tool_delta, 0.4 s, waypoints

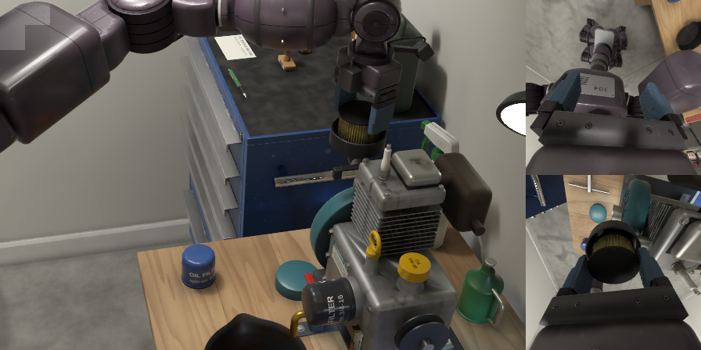R 195 660 1057, 0 100 0, 59 0 -81, 71. L -443 457 1102, 0 100 0, 87 0 -50, 94. Camera 1907, 3 60 80, 100 -5 0

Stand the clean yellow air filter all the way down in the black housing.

R499499519500500500497 L500500500
